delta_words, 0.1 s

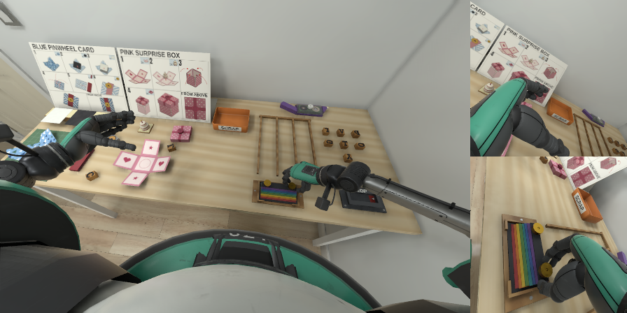R 210 573 247, 2 100 -1, -72 2 69, 30, tips 14 24 124, 23 69 125, 6 69 125, -10 40 64, -22 40 57. L -280 333 303, 88 34 33, 33 4 -94, 96, tips 15 12 123, 21 -106 124, 4 -106 125, -13 -107 122, -28 -104 102. Base. Camera 618, 0 84 55, 100 0 0

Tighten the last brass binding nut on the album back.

R up 2 away 1 ccw 20 tipleft 1 close 1t500500500i500500500m500500500r500500501l500500500 L right 0 B500500500
